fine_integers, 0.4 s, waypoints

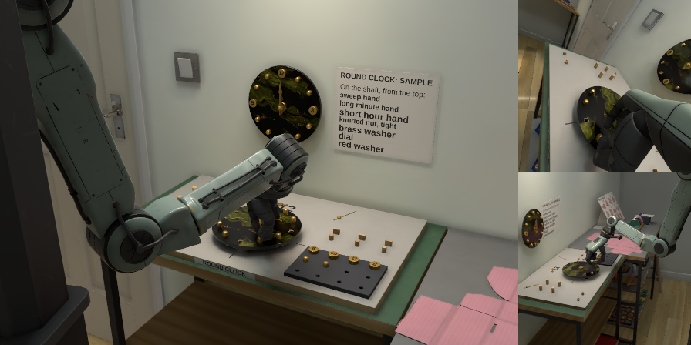R 511 -202 912, 0 0 -100, 87 49 0, 8, tips 22 37 128, 24 75 131, 8 53 86, -14 49 77. Base. Camera -572 -467 1517, 90 22 -38, 23 -97 -2
51090,-20225,91243,15868,27073,33,784,2229,3678,12813,2388,7482,13056,829,5262,8641,-1351,4868,7719,0,0,0

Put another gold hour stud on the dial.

50939,-20723,91239,15865,27076,40,707,2209,3761,12902,2388,7494,13051,829,5251,8898,-1351,4822,7952,-2,0,2
